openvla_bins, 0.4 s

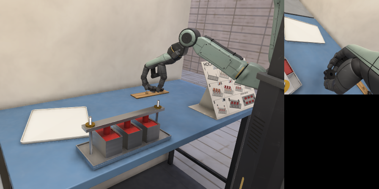R 48 -33 942, -9 93 35, -86 -25 44, 31, tips 20 31 148, 30 81 149, 8 81 149, -13 52 67. Base. Camera 448, 6 -94 -33

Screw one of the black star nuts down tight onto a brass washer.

139 133 62 126 132 129 37 127 128 128 128 128 128 128 128 128 128 128 128 128 128 128
